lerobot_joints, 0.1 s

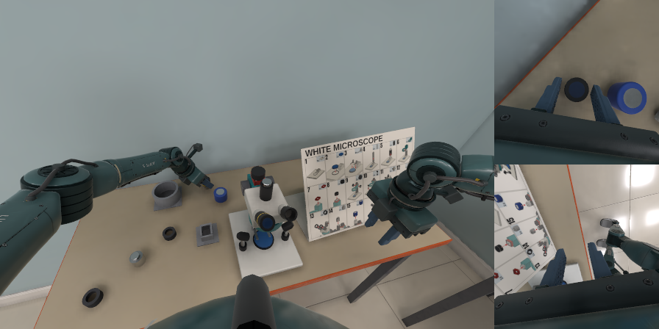R joints 97 70 -110 121 -95 76 -54, 371 -297 184, 0 1 -100, -96 -27 0, 37. L joints 71 21 -103 40 -67 38 -37, 660 177 37, 35 -35 -87, -70 -71 0, 48. Torso joints 459. Base. Camera 113 2 614, 75 2 -66, 2 -100 0
{"right_j1.pos": 96.9, "right_j2.pos": 70.3, "right_j3.pos": -110.4, "right_j4.pos": 121.2, "right_j5.pos": -94.8, "right_j6.pos": 76.4, "right_j7.pos": -54.4, "right_grip.pos": 33, "left_j1.pos": 70.6, "left_j2.pos": 21.0, "left_j3.pos": -103.0, "left_j4.pos": 39.7, "left_j5.pos": -67.0, "left_j6.pos": 38.0, "left_j7.pos": -37.4, "left_grip.pos": 44, "t1.pos": 458.9, "forward.pos": 0.0, "left.pos": 0.0, "turn_left.pos": 0.0}

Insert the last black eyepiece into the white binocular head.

{"right_j1.pos": 96.9, "right_j2.pos": 70.3, "right_j3.pos": -110.4, "right_j4.pos": 121.2, "right_j5.pos": -94.8, "right_j6.pos": 76.4, "right_j7.pos": -54.4, "right_grip.pos": 33, "left_j1.pos": 70.2, "left_j2.pos": 20.2, "left_j3.pos": -102.8, "left_j4.pos": 38.6, "left_j5.pos": -66.9, "left_j6.pos": 37.8, "left_j7.pos": -37.8, "left_grip.pos": 44, "t1.pos": 458.9, "forward.pos": 0.0, "left.pos": 0.0, "turn_left.pos": 0.0}
